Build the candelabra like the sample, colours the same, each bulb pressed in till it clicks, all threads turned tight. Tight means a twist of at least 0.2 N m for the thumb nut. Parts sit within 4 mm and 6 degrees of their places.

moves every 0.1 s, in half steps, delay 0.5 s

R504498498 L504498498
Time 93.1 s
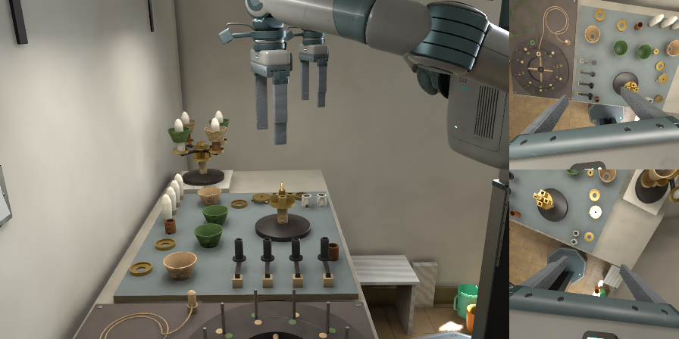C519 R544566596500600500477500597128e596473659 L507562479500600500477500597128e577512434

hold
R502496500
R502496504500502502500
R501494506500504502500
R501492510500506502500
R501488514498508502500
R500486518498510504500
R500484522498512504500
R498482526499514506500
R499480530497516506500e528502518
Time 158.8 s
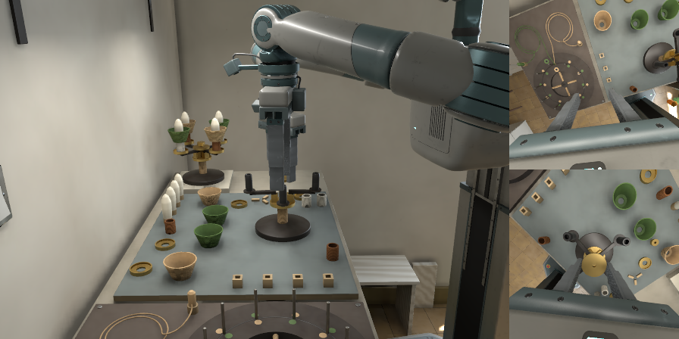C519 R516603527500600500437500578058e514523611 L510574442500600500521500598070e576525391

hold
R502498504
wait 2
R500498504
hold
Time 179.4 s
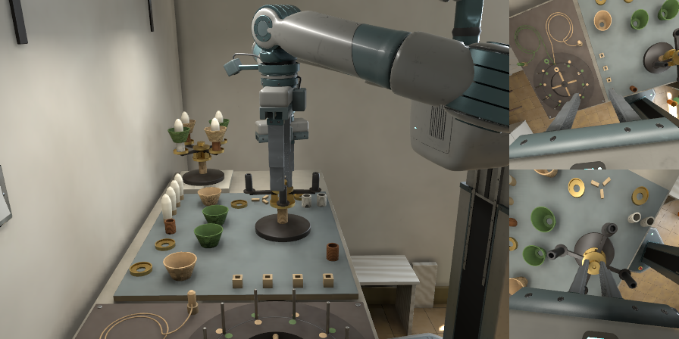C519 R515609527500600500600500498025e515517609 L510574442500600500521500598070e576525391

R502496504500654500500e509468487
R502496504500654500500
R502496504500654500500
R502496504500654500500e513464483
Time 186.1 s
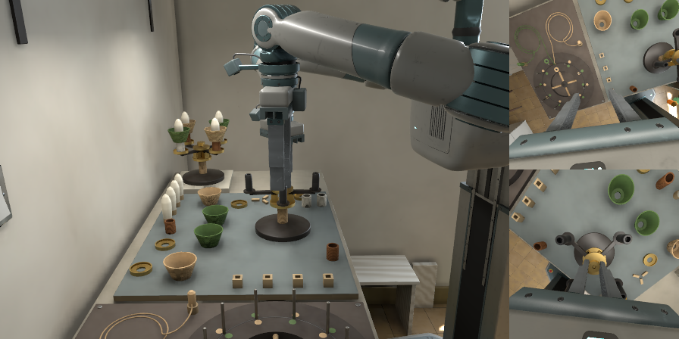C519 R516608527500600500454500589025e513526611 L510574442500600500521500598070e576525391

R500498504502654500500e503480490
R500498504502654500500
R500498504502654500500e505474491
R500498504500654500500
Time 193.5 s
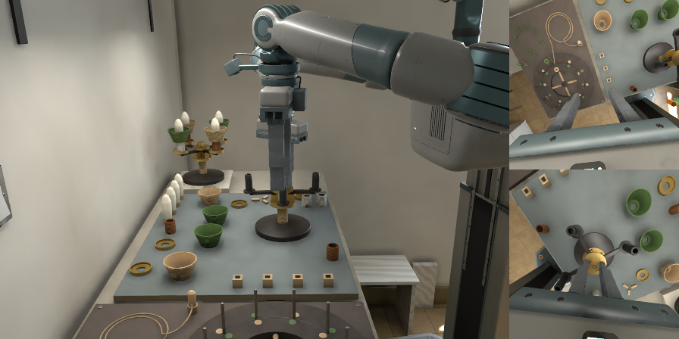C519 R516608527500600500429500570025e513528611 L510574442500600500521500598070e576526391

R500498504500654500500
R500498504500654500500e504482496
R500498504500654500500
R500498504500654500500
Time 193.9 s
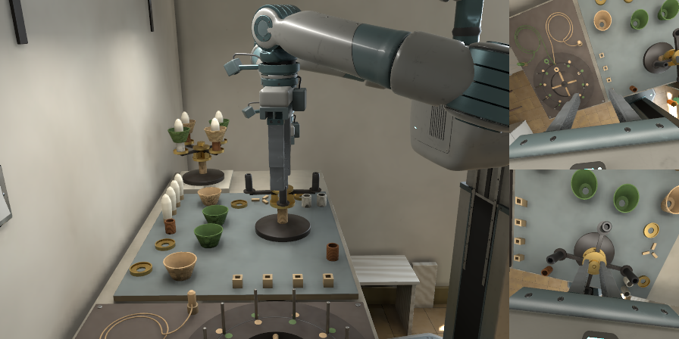C519 R516608527500600500503500600025e514525611 L510574442500600500521500598070e576525391

R500498504500654500500e505476490
R500498504500654500500
R500498504500654500500
R500498504500654500500e507472489
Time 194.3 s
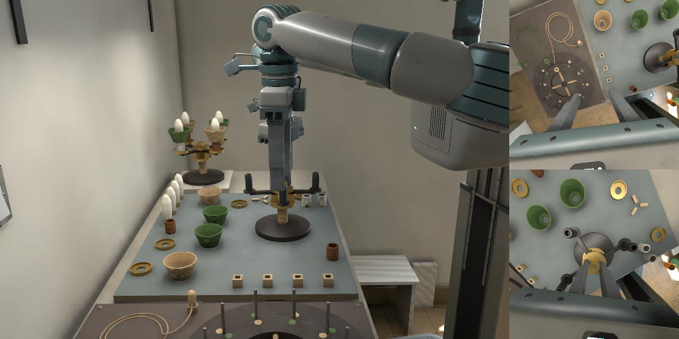C519 R516608527500600500576500565025e514522610 L510574442500600500521500598070e576525391

R500498504500654500500
R500498504500654500500
R500498504500654500500
R502498504500654500500e509470485
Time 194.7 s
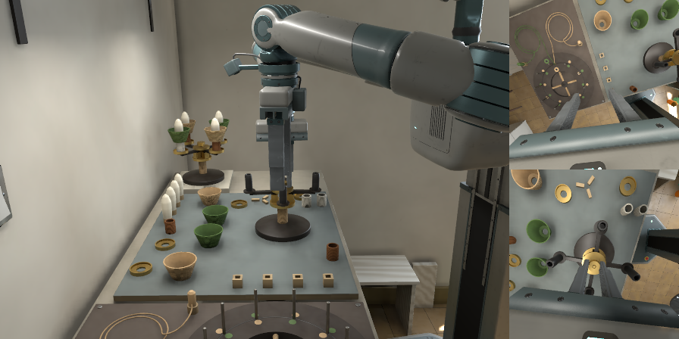C519 R515608527500600500599500488025e515518609 L510574442500600500521500598070e576525391

R502498504500654500500
R502498504500652500500
R502498504500652500500e511466483
R502496504500652500500
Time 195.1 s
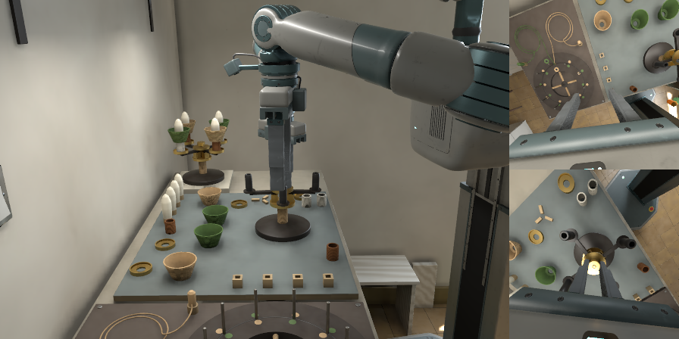C519 R515609527500600500558500419025e516513608 L510574442500600500521500598070e576525391

R502496504500654500500
R502496504500646500500
R502496502500608500500e511474483
hold
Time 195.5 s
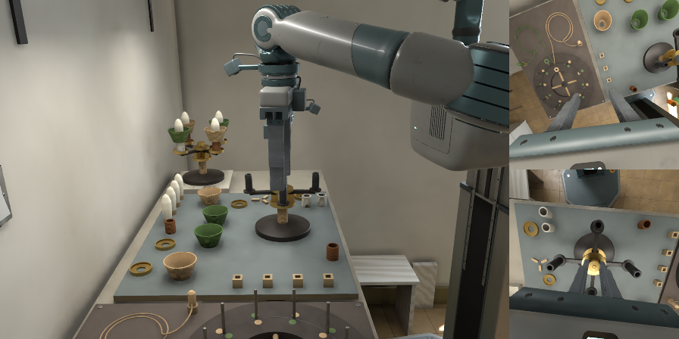C519 R515609527500600500480500402025e518508606 L510574442500600500521500598070e576525391

R500496502500528500500
hold
hold
hold
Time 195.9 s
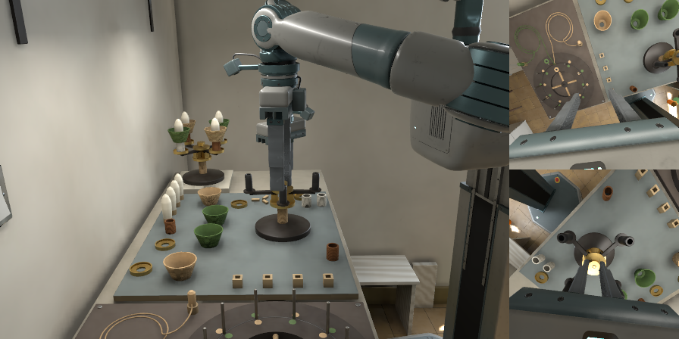C519 R515609527500600500412500453025e520501603 L510574442500600500521500598070e576525391

R500496502500500500514
hold
hold
hold
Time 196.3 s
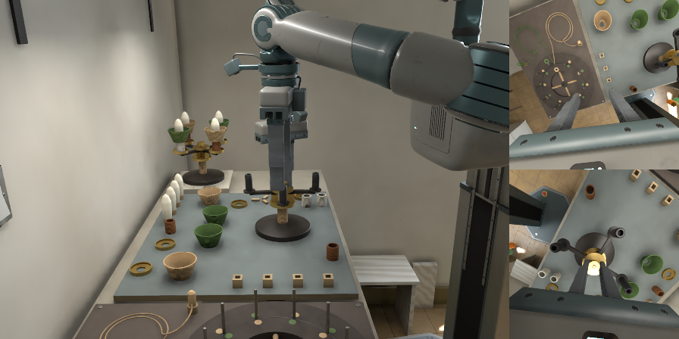C519 R515609527500600500407500464025e521500602 L510574442500600500521500598070e576525391

R504500504500492500500
R504500504500454500500
R502498504500410500500
R502498502500374500500
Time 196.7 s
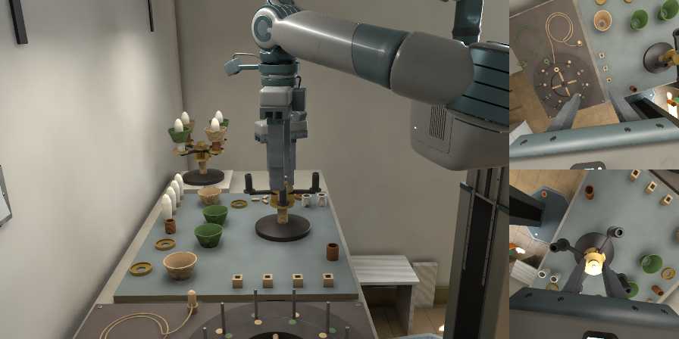C519 R515608527500600500407500464039e521500602 L510574442500600500521500598070e576525391

R502500504500356500500e485538515
R502500502498350500500
R502500502498348500500
R502498502500348500500
R502498502500348500500
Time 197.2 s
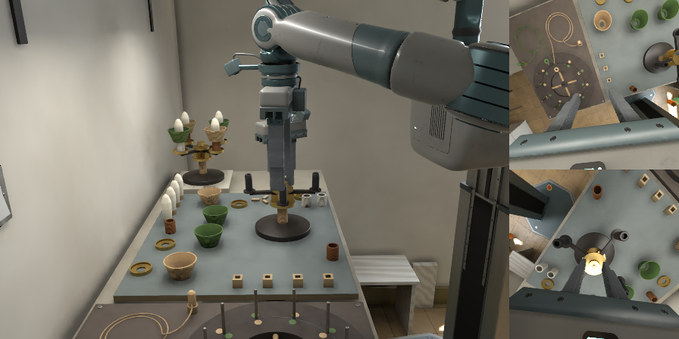C519 R515608527500600500415500447039e520502603 L510574442500600500521500598070e576525391

R502498502500348500500e489534509
R500498502500348500500
R500498502500346500500
R502500504500346500500
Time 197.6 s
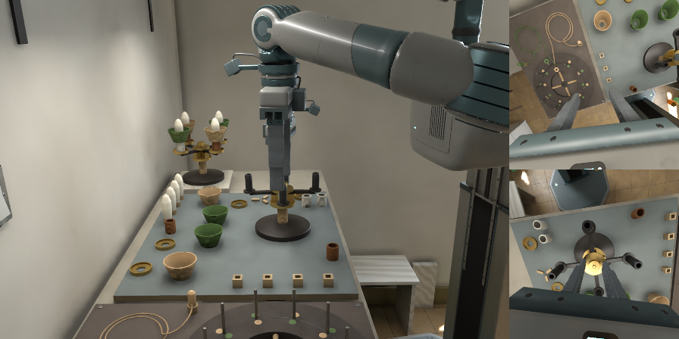C519 R515608527500600500478500402039e518507606 L510574442500600500521500598070e576525391

R502500504500346500500e493530509
R502498504500348500500
R502498502500348500500
R502498502500348500500e494526505
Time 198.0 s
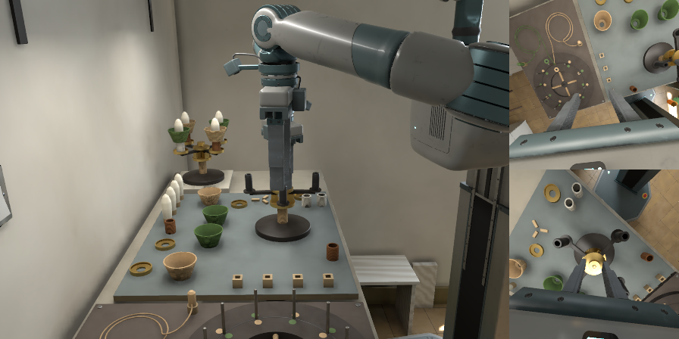C519 R515608527500600500565500424039e516514608 L510574442500600500521500598070e576525391

R502498502500346500500
R502498502500346500500
R502498502500346500500e494524505
R502498502500348498500
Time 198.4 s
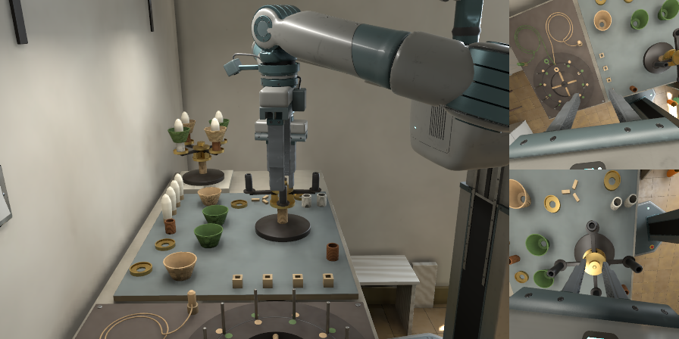C519 R515608528500600500599500486039e515517609 L510574442500600500521500598070e576525391

R502500502500348500500
R502500502500348500500e496522502
R502498502500346500500
R502498504500346500500
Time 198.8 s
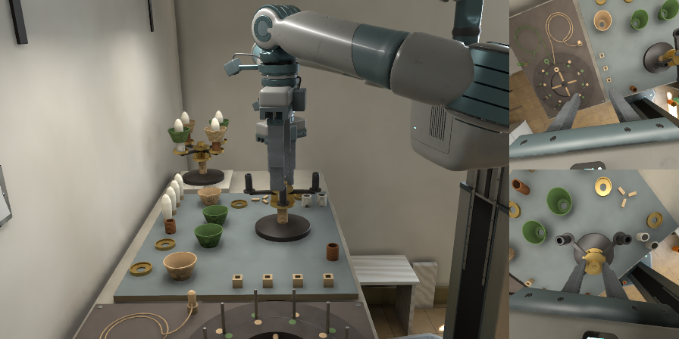C519 R515608527500600500577500564039e514521610 L510574442500600500521500598070e576525391

R500498502500346500500e496520500
R500498504500348500500
R502498502500348500500
R502500502500356500500e498514498
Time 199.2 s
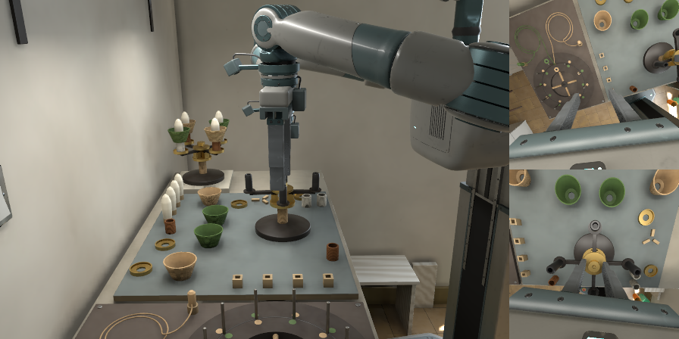C519 R515608527500600500506500600039e514525611 L510574442500600500521500598070e576525391

R502500502500392500500
hold
hold
R502498502500490500461
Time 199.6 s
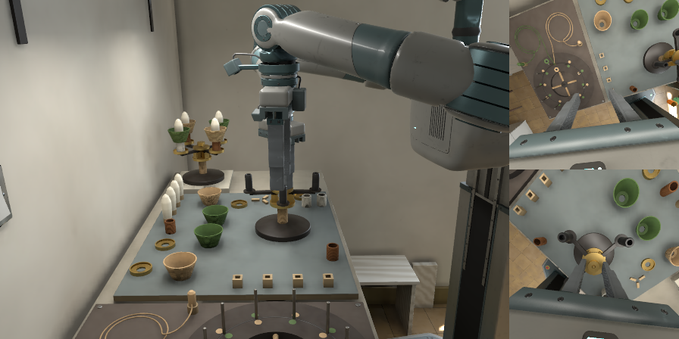C519 R515608527500600500430500572039e513527611 L510574442500600500521500598070e576525391

hold
hold
hold
hold
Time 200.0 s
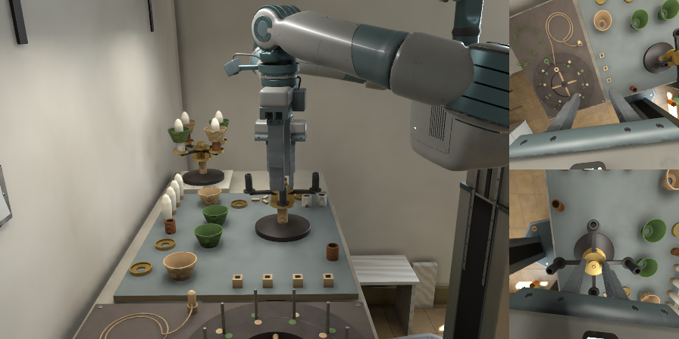C519 R515609527500600500401500514039e513529611 L510574442500600500521500598070e576526391

hold
R500498502500544502500
R500498502500588502500
R500498502500624502500
R500498502500638502500e502486496
R500498502500644502500
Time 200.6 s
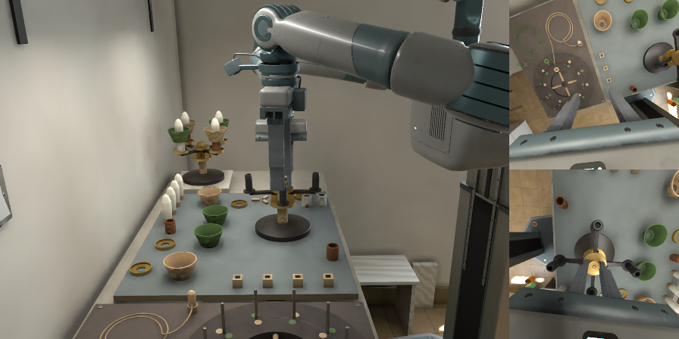C519 R515608527501600500401501511025e513529611 L510574442500600500521500598070e576525391

R500498502500646502500
R500498502500648502500
R500498504500646502500e503480494
R500496504500646502500
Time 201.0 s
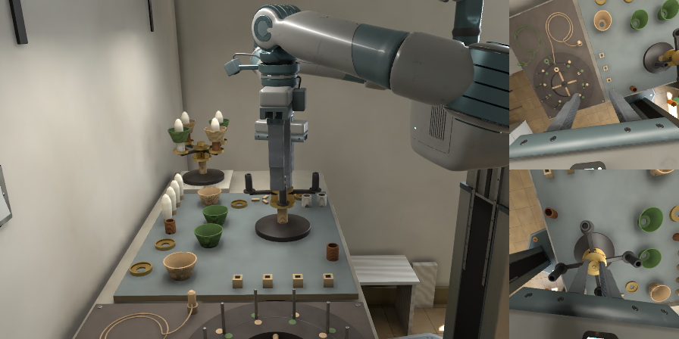C519 R515608527500600500410500544025e513528611 L510574442500600500521500598070e576526391

R500496504500646502500
R500496504500646500500
R500496504500646500500e503480494
R500496504500644500500
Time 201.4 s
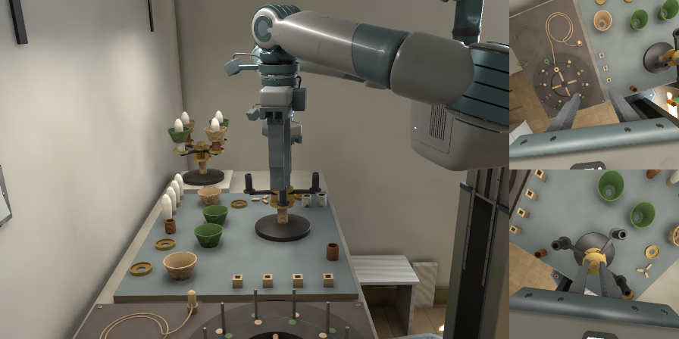C519 R516609527500600500467500594025e513526611 L510574442500600500521500598070e576525391

R500496504500644500500
R500496504500644500500e505476491
R500496504500646500500
R500496504500646500500
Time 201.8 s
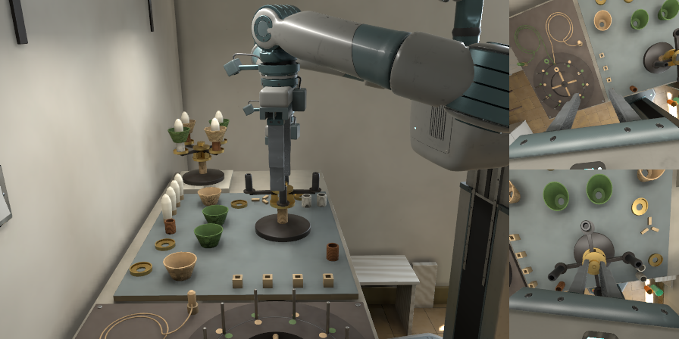C519 R515609527500600500552500585025e514523611 L510574442500600500521500598070e576525391

R500496504502646500500
R500496504502646500500e505476488
R500496504500646500500
R500496504500646500500
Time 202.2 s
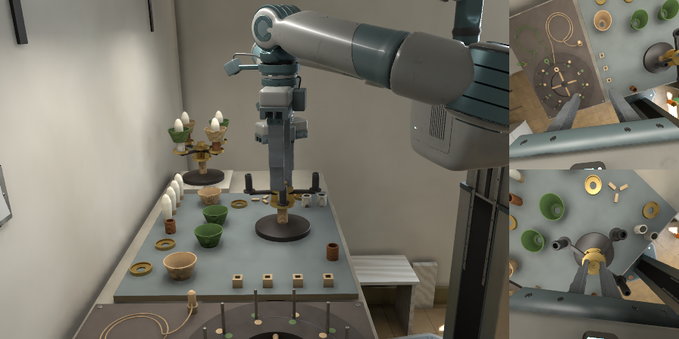C519 R515609527500600500597500524025e515519610 L510574442500600500521500598070e576525391

R500496504500644500500e507474489
R500496504500630500500
R500496504500614500500
R500496504500602502500
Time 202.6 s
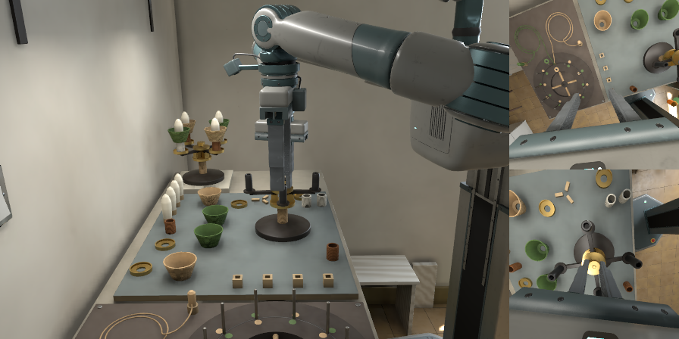C519 R515609527500600500590500457025e515516609 L510574442500600500521500598070e576525391

R500496504502598502500
R502496504502596500500e507476485
R502496504500594500500
R502496504500594500500
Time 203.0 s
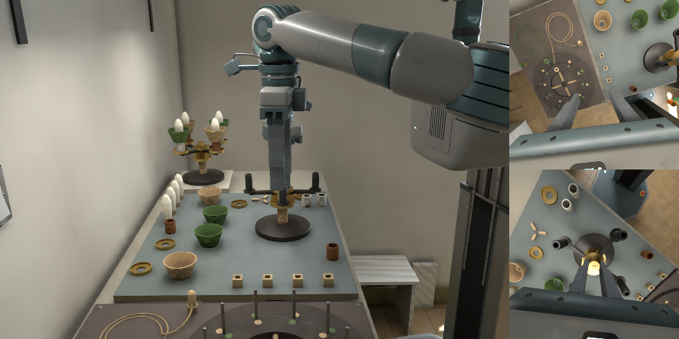C519 R515609527501600500529499404025e517511607 L510574442500600500521500598070e576525391

R502496504500594500500
R502496504500592500500
R502496502500592500500
R502496502500590500500
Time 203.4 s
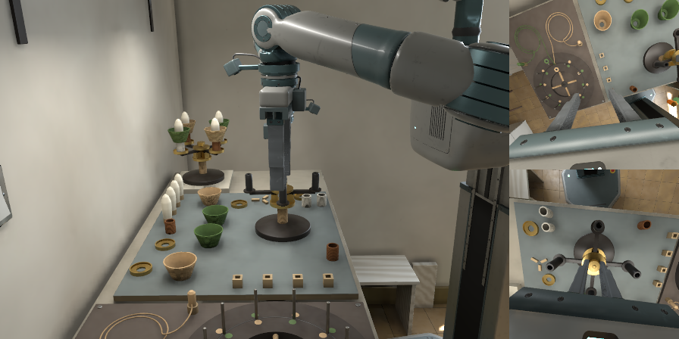C519 R515609527500600500484500401025e517509606 L510574442500600500521500598070e576525391

R502496502500588500500e509476483
R502496502500566500500
hold
R502496502500520500500
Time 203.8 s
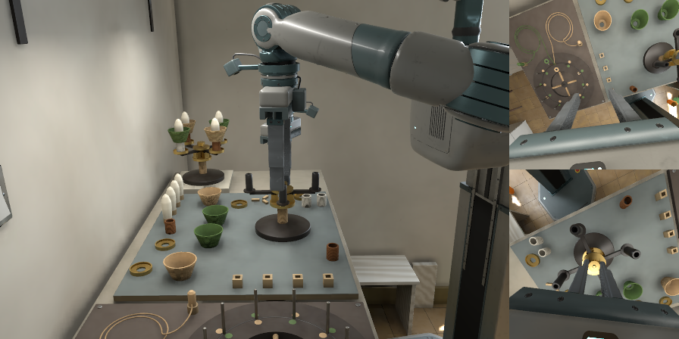C519 R515609527500600500439500421026e519505605 L510574442500600500521500598070e576525391

hold
hold
hold
R500498502500502500514
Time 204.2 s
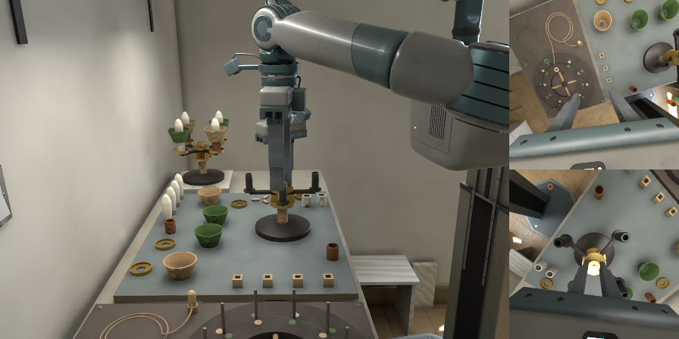C519 R515609527500600500411500455026e520501603 L510574442500600500521500598070e576525391

hold
hold
R502498504
R502498504500492500500
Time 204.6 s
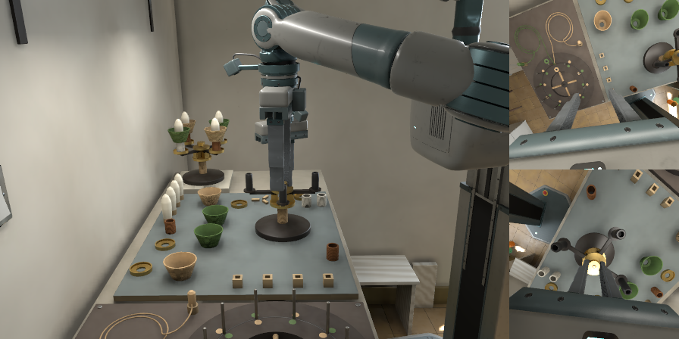C519 R515609527500600500408500462026e520501602 L510574442500600500521500598070e576525391

R502498504500454500500
R502498502500410500500
R502500502500376500500
R502500502500358500500
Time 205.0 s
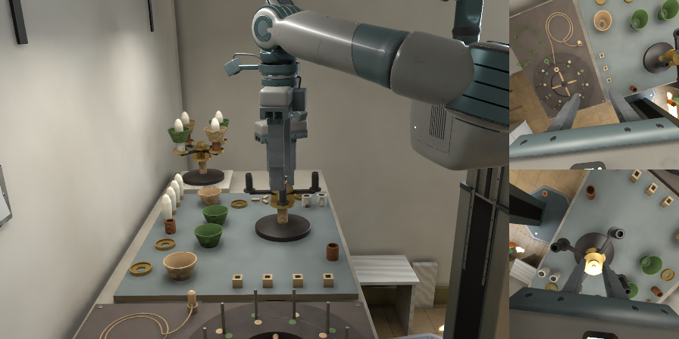C519 R515608527500600500407500462040e520501602 L510574442500600500521500598070e576525391

R502498504500352500500e487538515
R502498504500350500500
R502498502498348500500
R502498502500356500500
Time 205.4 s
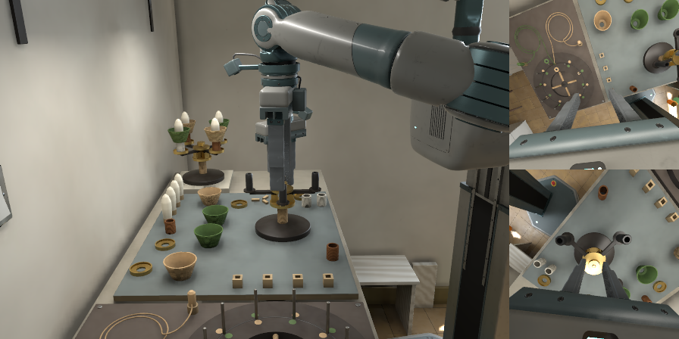C519 R515608527500600500421500439040e520502603 L510574442500600500521500598070e576525391

R502498502498394500500e493524507
R500500504500438500500
R500498502
R502498502500490500460
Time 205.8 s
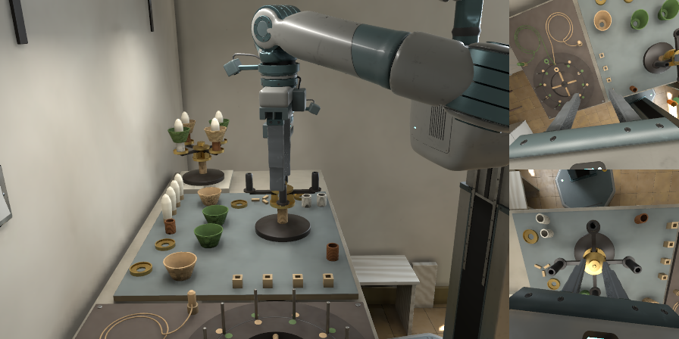C519 R515608528500600500499500400040e517509607 L510574442500600500521500598070e576525391

hold
hold
hold
hold
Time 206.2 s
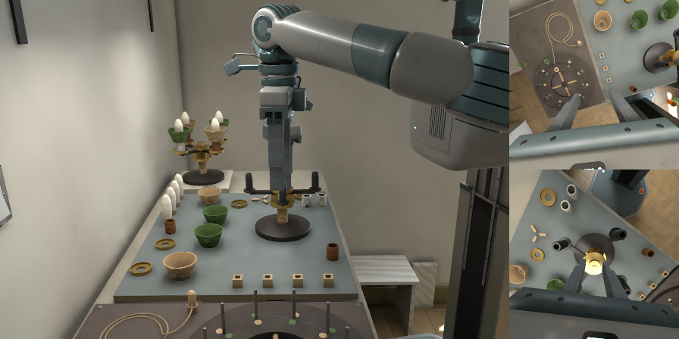C519 R515608528500600500542500409040e517512608 L510574442500600500521500598070e576525391

hold
R502498504500508500500
R502498504500520500500
R502498504500544500500
R500498504500566500500
R500498502500580502500
R500498502500588502500
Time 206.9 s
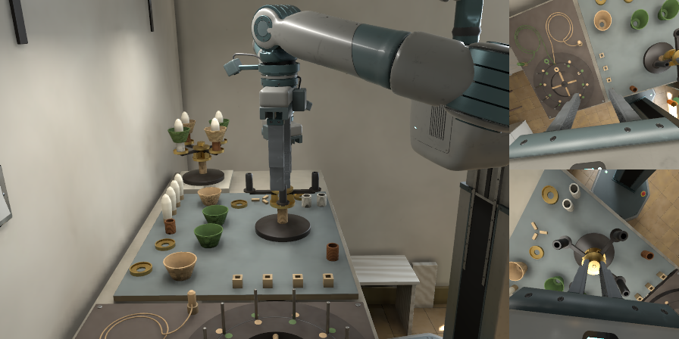C519 R515608527500600500544500410026e516512607 L510574442500600500521500598070e576525391

R500498504500590502500
R502498504500592500500e507480489
R502498504500594500500
R502498504500588500500
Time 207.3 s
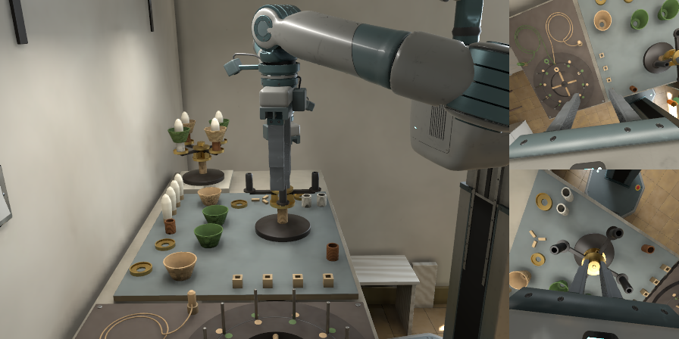C519 R515608527501600500523500403026e517511607 L510574442500600500521500598070e576525391

R502498504500566500500
hold
hold
hold
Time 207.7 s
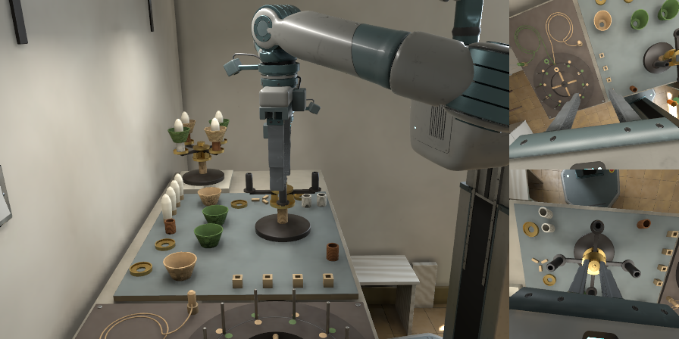C519 R515608527500600500477500403026e518508606 L510574442500600500521500598070e576525391

hold
hold
R502498502500504500514
hold
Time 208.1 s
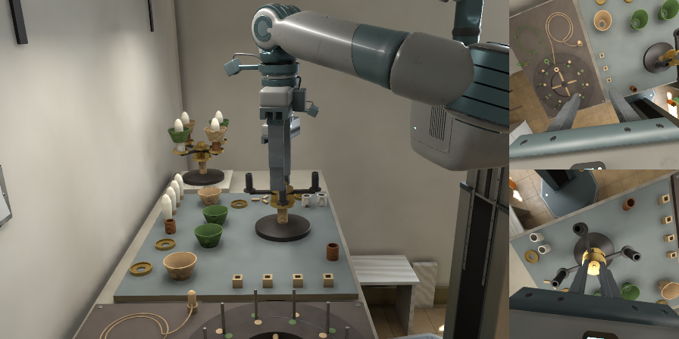C519 R515608527500600500447500415026e519506605 L510574442500600500521500598070e576525391

hold
hold
R502498502500492500500
R502498502500456500500
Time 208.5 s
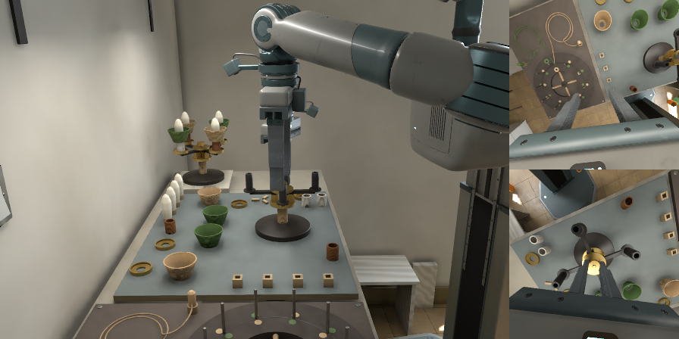C519 R515608527500600500446500416028e519506605 L510574442500600500521500598070e576525391

R502498504500412500500
R500498504500378500500e489530509
R500500502500362500500
R502500502500356500500
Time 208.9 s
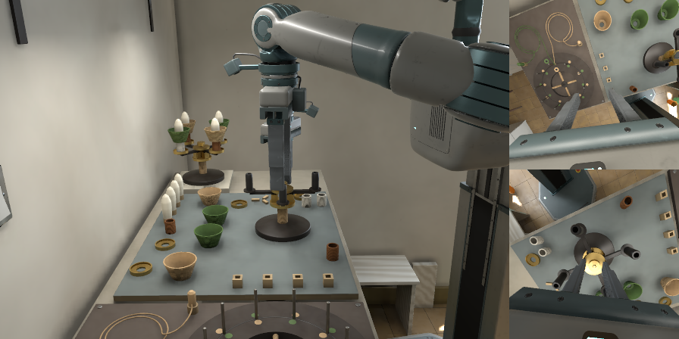C519 R515608527500600500444500417039e519506605 L510574442500600500521500598070e576525391

R502498502500352500500
R502498502500352500500e491532511
R502498502498352500500
R502500504500352500500
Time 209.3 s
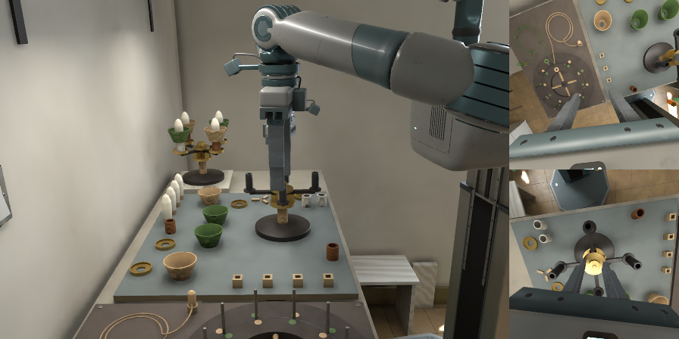C519 R515608528500600500486500401039e517509607 L510574442500600500521500598070e576525391

R502498502500352500500e493528507
R502498502500352500500
R502494502500360500500
R502474504500396500500
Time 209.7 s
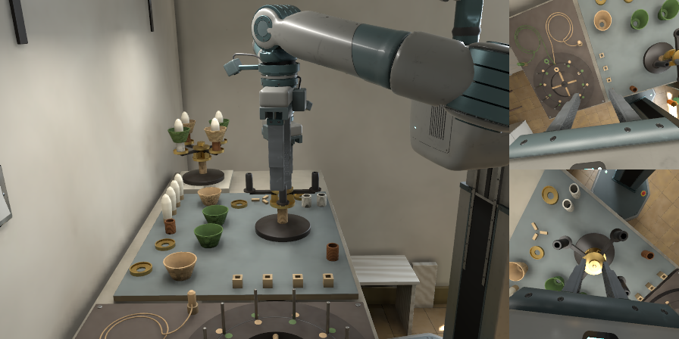C519 R515608527500600500553500415039e516513608 L510574442500600500521500598070e576525391

R499448506500436500500
R490428519500460500500e512468525
R479422534500466500537e516468539
R470436551500460500500e517478553
